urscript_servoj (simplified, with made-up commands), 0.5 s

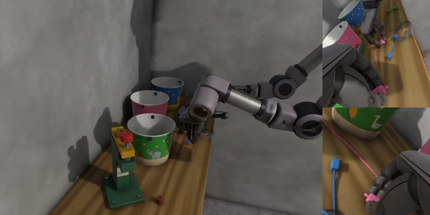R joints 33 -6 56 14 -57 -26, 647 -156 22, -3 6 -100, 90 43 0, 9, tips 15 35 124, 22 59 125, 5 57 125, -11 40 60, -27 37 54. L joints 39 -6 71 31 -93 -65, 612 115 135, 3 -2 -100, -27 96 -3, 8, tips 15 -35 124, 21 -58 126, 5 -59 125, -12 -43 56, -28 -40 51. Torso joints 536. Base. Camera 619 948 627, 13 -90 -41, -99 -16 4
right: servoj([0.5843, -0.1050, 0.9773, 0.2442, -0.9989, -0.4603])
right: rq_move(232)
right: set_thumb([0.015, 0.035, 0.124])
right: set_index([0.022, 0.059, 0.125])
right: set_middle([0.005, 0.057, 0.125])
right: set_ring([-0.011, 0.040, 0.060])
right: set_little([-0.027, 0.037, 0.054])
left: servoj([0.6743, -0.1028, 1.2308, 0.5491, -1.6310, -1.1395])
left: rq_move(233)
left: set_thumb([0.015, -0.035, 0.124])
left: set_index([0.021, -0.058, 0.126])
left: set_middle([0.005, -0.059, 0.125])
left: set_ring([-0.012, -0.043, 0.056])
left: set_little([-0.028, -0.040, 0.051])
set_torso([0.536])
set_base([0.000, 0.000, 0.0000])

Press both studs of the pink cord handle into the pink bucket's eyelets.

right: servoj([0.5494, -0.1592, 1.3285, 0.1226, -1.2667, -0.2252])
right: rq_move(255)
right: set_thumb([0.017, 0.054, 0.116])
right: set_index([0.021, 0.050, 0.122])
right: set_middle([0.005, 0.048, 0.120])
right: set_ring([-0.012, 0.042, 0.057])
right: set_little([-0.027, 0.039, 0.052])
left: servoj([0.6716, -0.1062, 1.3512, 0.4086, -1.5352, -0.5788])
left: rq_move(255)
left: set_thumb([0.017, -0.055, 0.116])
left: set_index([0.020, -0.045, 0.121])
left: set_middle([0.005, -0.049, 0.120])
set_base([0.000, 0.000, -0.0004])
